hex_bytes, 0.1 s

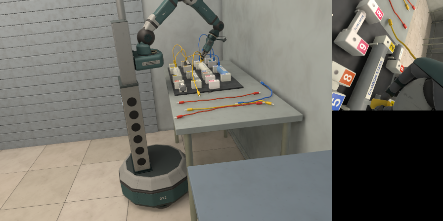R 223 401 1852, -39 82 42, -45 22 -86, 2, tips 16 35 124, 16 59 125, 7 45 63. Base. Camera 1371, -4 39 92, 100 10 0

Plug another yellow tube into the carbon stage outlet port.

7697C98DC7527BD801FEB800800800800800800800800800800800800
